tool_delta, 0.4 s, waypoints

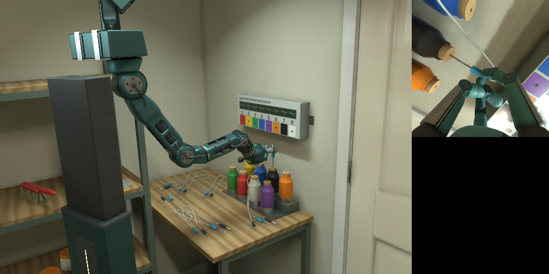R 282 493 1563, 74 19 64, 15 -98 13, 19, tips 0 29 106, 10 6 152, -10 6 152. Base. Camera 755, -1 25 97, 100 5 0

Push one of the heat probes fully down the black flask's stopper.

R500490502499500500485t500500499i483490489m517490489 B500500500
